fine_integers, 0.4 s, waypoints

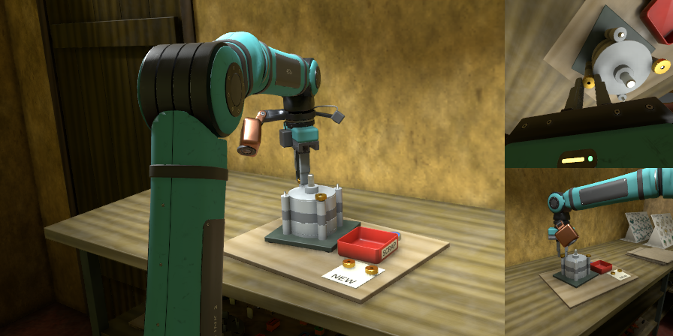R 763 180 127, 0 0 -100, -70 -72 0, 20. Camera -375 -445 509, 80 54 -26, 54 -84 -7
76314,18049,12708,-29055,11823,-5,2042

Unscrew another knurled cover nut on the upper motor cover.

76300,18043,12939,-31334,-1624,52,0
